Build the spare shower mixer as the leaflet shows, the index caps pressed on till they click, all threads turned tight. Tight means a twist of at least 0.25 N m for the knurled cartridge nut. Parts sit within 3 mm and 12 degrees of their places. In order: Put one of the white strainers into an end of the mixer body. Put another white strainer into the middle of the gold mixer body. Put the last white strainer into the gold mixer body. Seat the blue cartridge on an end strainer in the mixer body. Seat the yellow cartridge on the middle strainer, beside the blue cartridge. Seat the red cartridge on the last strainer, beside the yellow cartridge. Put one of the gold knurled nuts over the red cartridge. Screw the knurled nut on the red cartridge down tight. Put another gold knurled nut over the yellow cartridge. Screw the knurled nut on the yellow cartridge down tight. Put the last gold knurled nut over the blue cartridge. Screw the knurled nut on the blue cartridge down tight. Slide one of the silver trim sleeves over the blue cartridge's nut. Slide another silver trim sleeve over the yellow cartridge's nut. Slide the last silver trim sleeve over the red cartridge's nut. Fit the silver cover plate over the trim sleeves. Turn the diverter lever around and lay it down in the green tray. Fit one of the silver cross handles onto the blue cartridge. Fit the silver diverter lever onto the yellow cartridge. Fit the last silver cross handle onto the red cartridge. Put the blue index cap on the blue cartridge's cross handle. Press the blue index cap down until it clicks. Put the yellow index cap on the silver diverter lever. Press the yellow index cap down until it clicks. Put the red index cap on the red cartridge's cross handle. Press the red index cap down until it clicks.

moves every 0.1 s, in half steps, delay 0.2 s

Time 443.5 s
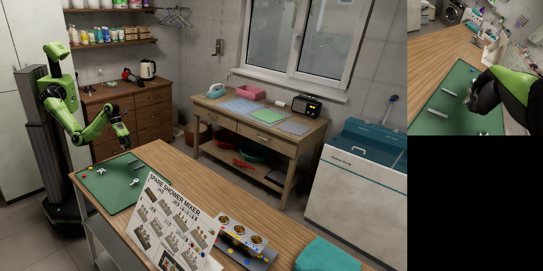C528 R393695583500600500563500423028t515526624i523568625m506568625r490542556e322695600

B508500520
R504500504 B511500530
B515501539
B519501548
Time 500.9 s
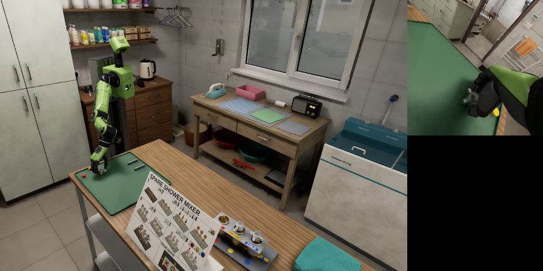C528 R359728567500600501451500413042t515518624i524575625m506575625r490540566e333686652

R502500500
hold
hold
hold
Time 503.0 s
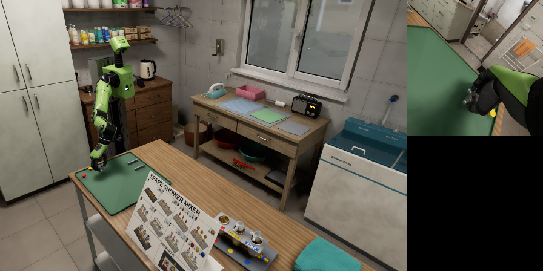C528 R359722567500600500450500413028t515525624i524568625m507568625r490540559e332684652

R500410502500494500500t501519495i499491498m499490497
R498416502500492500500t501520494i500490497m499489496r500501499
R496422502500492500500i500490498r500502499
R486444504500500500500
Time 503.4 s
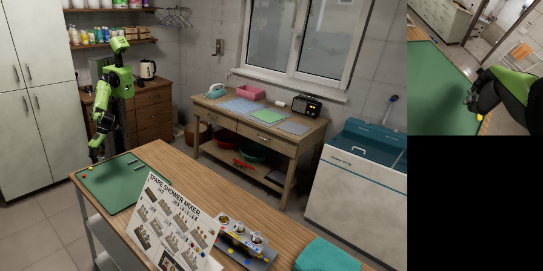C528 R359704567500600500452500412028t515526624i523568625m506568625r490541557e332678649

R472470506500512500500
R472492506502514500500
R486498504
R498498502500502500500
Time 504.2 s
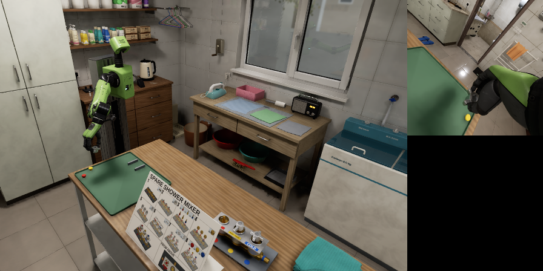C528 R354692568500600500448500414027t514526624i524568625m507568625r490543556e330674647

B510500521
B515500531
R506502502 B520501540
R504500502 B524501549
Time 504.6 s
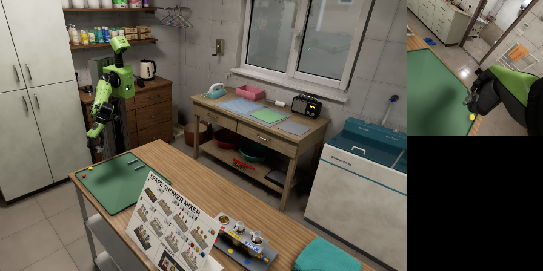C528 R362691568500600500451500413027t514526624i524568625m507568625r490543556e336674646

R504500502t503520494 B528501557
B531502563
B534502571
R504498504 B536502574
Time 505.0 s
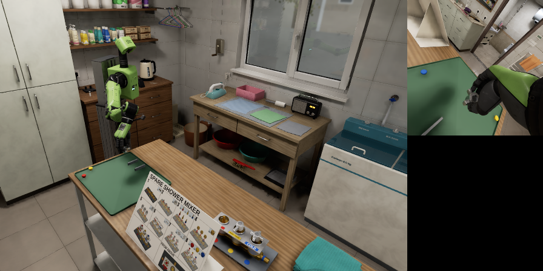C528 R402692571500600500465500406027t515526624i524568625m507568625r490543556e364674645

B537502577
B538503580
B537503580
B536503576
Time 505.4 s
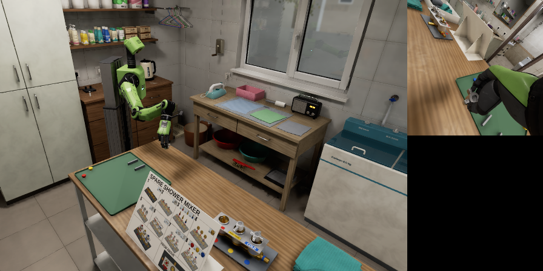C528 R459692587500600500487500401027t515526624i524568625m507567625r490543556e406674650

B534502571
B533502567
B529502562
B525502554
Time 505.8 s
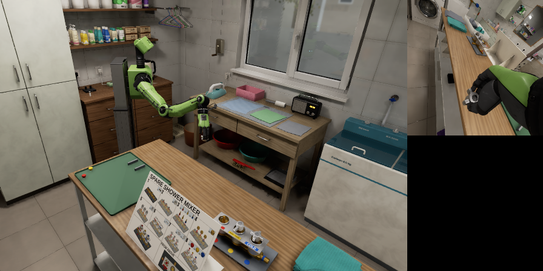C528 R513692617500600500510500400027t515526624i524568625m507567625r490543556e447674666

R498498500 B521501545
R496496498 B517501534
B512501524
R498498496 B506501515
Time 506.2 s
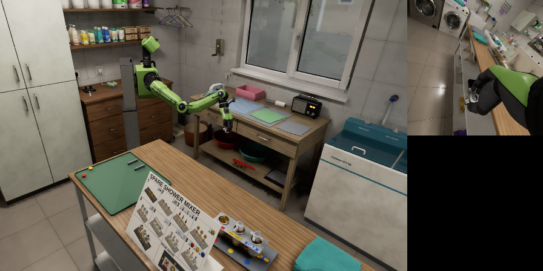C528 R547692646500600500526500404027t515526624i524568625m507567625r490543556e473674683

R498498496 B502501505
B504501498
B508501493
B513500487
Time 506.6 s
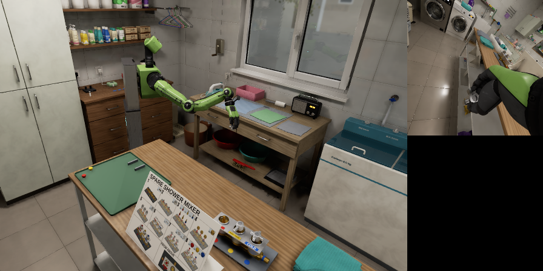C528 R556692654500600500530500405027t515526624i524568625m507567625r490543556e480674688

B518500481
B523500475
R498498498 B527500469
B532499463
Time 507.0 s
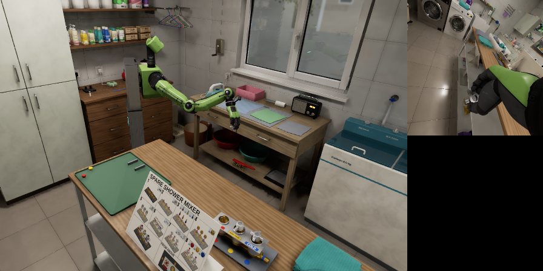C528 R557692651500600500528500404027t515526624i524568625m507567625r490543556e483674687

B537499458
B541498456
B545498452
B548497448
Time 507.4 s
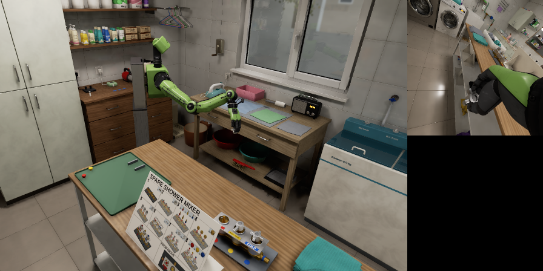C528 R558692640500600500519500402027t515526624i524568625m507567625r490543556e488674682

R500500500t501520494 B552497444
B556496442
B559496440
R500500498 B561496439
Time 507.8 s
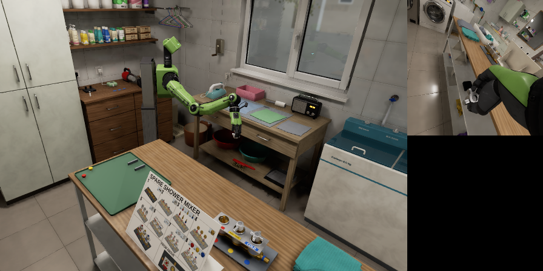C528 R557692622500600500504500400027t515526624i524568625m507567625r490543556e494674674

B564495437
B567495434
B569495433
R500502500500500500500 B571495432
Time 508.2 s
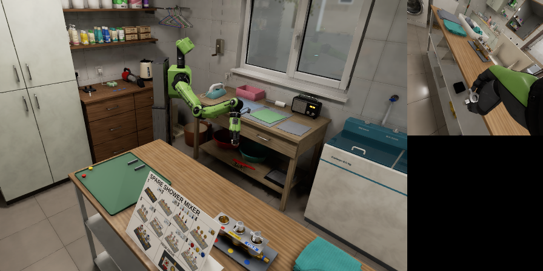C528 R553692599500600500486500401027t515526624i524568625m507568625r490543556e500673663

B572494431
B574494429
B574494430
B575494429
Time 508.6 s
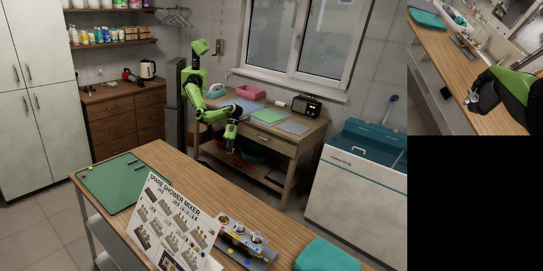C528 R542692575500600500465500406027t515526624i524568625m507568625r490543556e505674648

B575494429
B575494430
B575494429
B575494429
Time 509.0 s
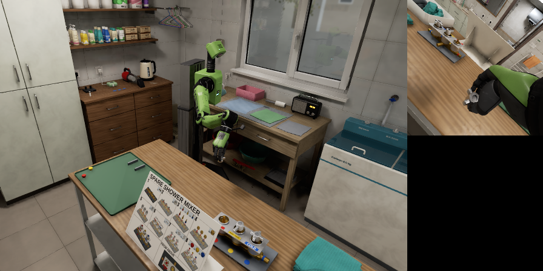C528 R527692552500600500445500416027t515526624i524568625m507568625r490543556e506674632

B573495431
B572495432
R500498502 B571495432
B569495434
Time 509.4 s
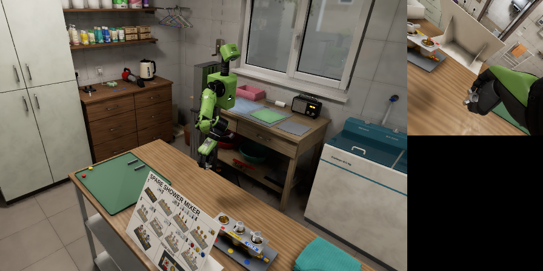C528 R508692533500600500428500430027t515526624i524568625m507568625r490543556e505674616

B567495436
B564496439
B562496443
B559496445
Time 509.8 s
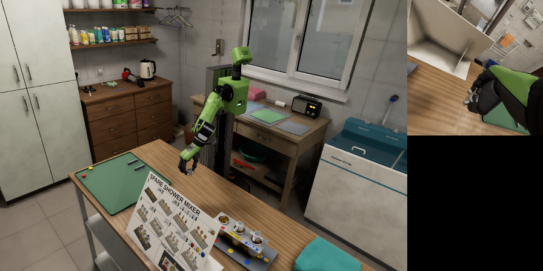C528 R485692520500600500415500447027t515526624i524568625m507568625r490543556e500674602

B556497448
B553497453
B549497455
B545498459
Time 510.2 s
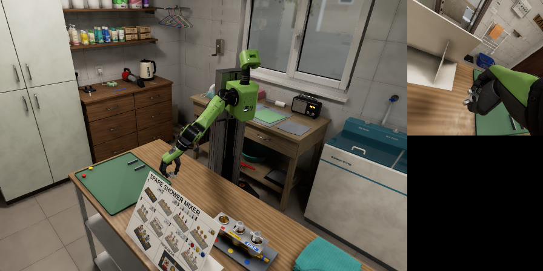C528 R465692513500600500407500463027t515526624i524568625m507568625r490543556e493674590

R500498502 B541498465
R502498500 B538498467
B534499471
B529499478
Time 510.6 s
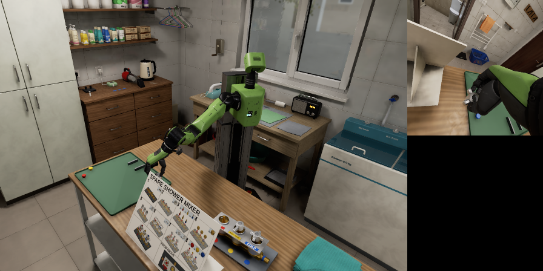C528 R448692510500600500403500476027t515526624i524568625m507568625r490543556e487674583

R502498502 B524499481
B519500485
R502498502 B515500490
B511500492
